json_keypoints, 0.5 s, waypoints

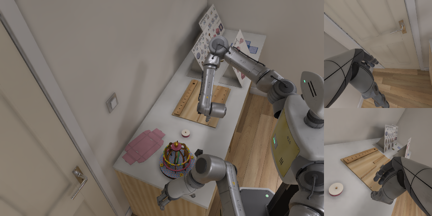R 417 -342 203, 13 -7 -99, -6 -100 6, 27, tips 15 29 134, 26 72 135, 6 72 135, -11 44 71. L 569 249 414, 0 0 -100, -96 -29 0, 104, tips 9 10 133, 25 -112 135, 6 -113 135, -11 -113 131. Base. Camera 531 625 1310, 11 -68 -73, -99 -8 -7
{"right": {"points": [400.4, -333.5, 321.7, 418.1, -318.2, 201.6, 415.1, -365.0, 204.4], "thumb": [15.0, 28.9, 134.4], "index": [25.6, 72.1, 135.1], "middle": [6.3, 72.1, 134.9], "ring": [-10.7, 43.5, 71.0]}, "left": {"points": [569.2, 249.8, 534.1, 509.9, 231.2, 414.3, 628.1, 267.6, 414.0], "thumb": [8.8, 9.9, 133.1], "index": [24.9, -112.4, 134.9], "middle": [6.5, -112.6, 135.3], "ring": [-11.3, -113.2, 131.3]}, "base": [0.0, 0.0, 0.000]}

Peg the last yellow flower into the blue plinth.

{"done": true}
